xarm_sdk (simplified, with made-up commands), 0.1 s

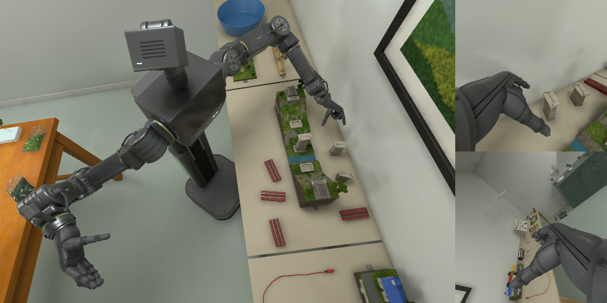R 263 -490 598, 88 47 -10, 44 -87 -22, 81, tips 13 -10 103, 18 89 104, 3 90 105, -11 90 102, -24 88 86. L 516 415 176, 37 -49 -79, -83 -55 -5, 57, tips 13 8 104, 13 -86 105, 6 -37 62, -9 -34 56, -18 -33 50. Base. Camera 530 -290 1115, -33 29 -90, 80 59 -10
right.set_servo_cartesian([262.9, -489.7, 598.2, -114.9, -75.7, -37.5])
right.set_gripper_position(850)
right.move_thumb(12.5, -10.3, 103.3)
right.move_index(17.8, 89.0, 104.3)
right.move_middle(3.3, 89.6, 105.3)
right.move_ring(-10.6, 89.9, 102.2)
right.move_little(-23.6, 87.9, 85.8)
left.set_servo_cartesian([515.5, 414.8, 175.9, -176.5, -37.8, -58.5])
left.set_gripper_position(603)
left.move_thumb(12.6, 8.1, 104.0)
left.move_index(12.7, -86.4, 104.6)
left.move_middle(5.5, -36.9, 61.9)
left.move_ring(-8.6, -33.5, 55.7)
left.move_little(-18.3, -32.5, 50.1)
base.move(0.0, 0.0, 0.0)

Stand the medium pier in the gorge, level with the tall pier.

right.set_servo_cartesian([263.6, -489.6, 598.0, -114.8, -75.7, -37.6])
left.set_servo_cartesian([569.2, 405.8, 161.6, -179.1, -43.1, -59.0])
left.set_gripper_position(602)
left.move_thumb(12.7, 8.6, 103.7)
left.move_index(12.8, -86.5, 104.6)
left.move_middle(5.5, -36.7, 61.5)
left.move_ring(-8.7, -33.5, 55.6)
left.move_little(-18.0, -32.5, 50.2)
base.move(0.0, 0.1, 0.0)
